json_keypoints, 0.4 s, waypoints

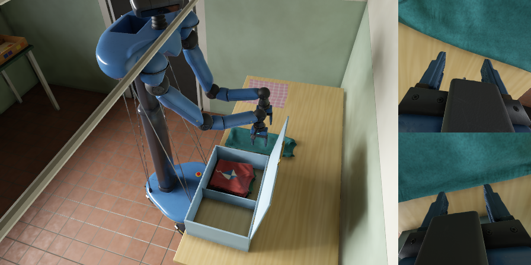R 547 54 76, 7 0 -100, 100 -1 7, 66. L 550 209 112, 11 -2 -99, -99 -11 -11, 66. Base. Camera 691 -1263 1469, -27 66 -70, 95 31 -7
{"right": {"points": [538.8, 54.4, 195.4, 504.1, 54.7, 72.7, 590.1, 53.5, 78.7]}, "left": {"points": [537.2, 210.8, 231.3, 507.7, 204.0, 107.4, 592.5, 213.3, 116.5]}, "base": [0.0, 0.0, 0.000]}

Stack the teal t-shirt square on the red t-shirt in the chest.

{"right": {"points": [545.2, 54.0, 143.1, 502.3, 54.6, 23.0, 588.5, 53.2, 23.2]}, "left": {"points": [546.3, 210.4, 151.0, 504.6, 210.4, 30.6, 590.4, 209.1, 31.4]}, "base": [-0.1, 0.1, 0.000]}
